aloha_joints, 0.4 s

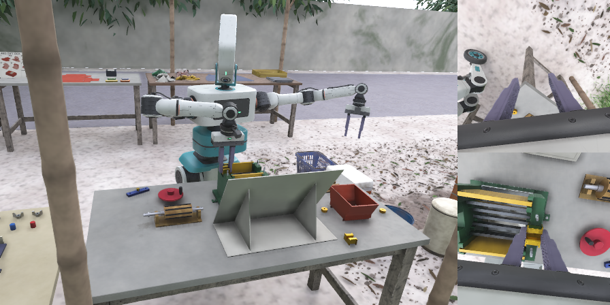R joints 111 43 -101 111 -71 89 79, 401 -168 154, -6 1 -100, -22 -97 0, 29. L joints 128 89 -108 55 91 -106 -84, 329 693 176, 13 -16 -98, 78 62 0, 60. Torso joints 291. Base. Camera 1504 -815 748, -80 48 -37, 49 87 5
[2.235, 1.553, -1.883, 0.963, 1.587, -1.849, -1.462, 0.47, 1.938, 0.746, -1.767, 1.931, -1.244, 1.545, 1.377, 0.23, 0.291, 0.000, 0.000, 0.000]

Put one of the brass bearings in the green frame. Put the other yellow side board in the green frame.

[2.234, 1.551, -1.884, 0.960, 1.590, -1.847, -1.463, 0.47, 1.937, 0.751, -1.777, 1.970, -1.294, 1.522, 1.409, 0.00, 0.291, 0.000, 0.000, 0.000]
